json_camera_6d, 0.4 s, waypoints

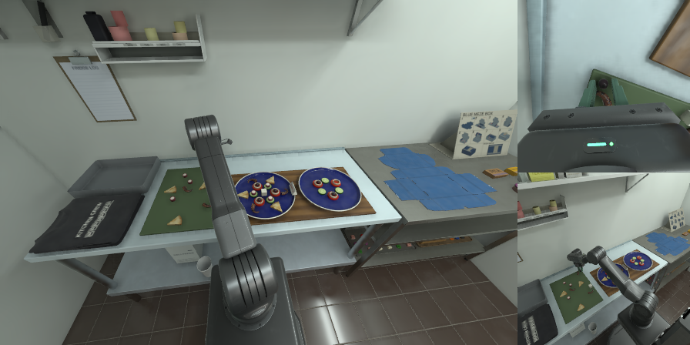R -244 -45 1065, 0 74 67, 54 57 -63, 28. Base. Head -7 42. Camera 718, 0 -74 -67
{"arm": {"position": [-0.244, -0.045, 1.065], "rotation": [0.845, -0.356, 0.399, 0.535, 0.568, -0.626], "gripper": 0.028}, "base": [0.000, 0.000, 0.000], "head": [-0.120, 0.733]}

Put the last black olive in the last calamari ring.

{"arm": {"position": [-0.244, -0.041, 1.068], "rotation": [0.845, -0.356, 0.399, 0.535, 0.569, -0.625], "gripper": 0.028}, "base": [0.000, 0.000, 0.000], "head": [-0.118, 0.733]}
